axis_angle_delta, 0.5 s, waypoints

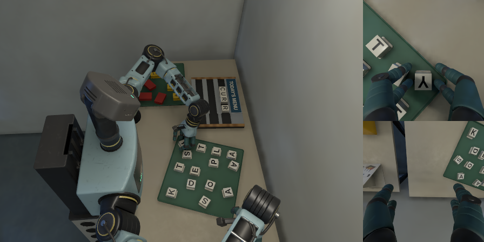R 427 -262 302, 0 0 -100, 0 100 0, 112, tips 19 -66 131, 19 66 131, -19 66 131, -19 -66 131. L 285 233 31, -35 -15 -93, -40 92 0, 44, tips 19 30 131, 19 -30 131, -19 -30 131, -19 30 131. Base. Camera 225 -491 1162, 5 60 -80, 100 -8 0

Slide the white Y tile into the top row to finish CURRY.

right position: 0.0 0.0 0.0; thumb: 0.0 0.0 0.0; index: 0.0 0.0 0.0; middle: 0.0 0.0 0.0; ring: 0.0 0.0 0.0
left position: 0.0 0.0 0.0; gripper: 2.9; thumb: 0.0 -0.8 0.0; index: 0.0 0.8 0.0; middle: 0.0 0.8 0.0; ring: 0.0 -0.8 0.0
base: 0.0 0.0 0.0
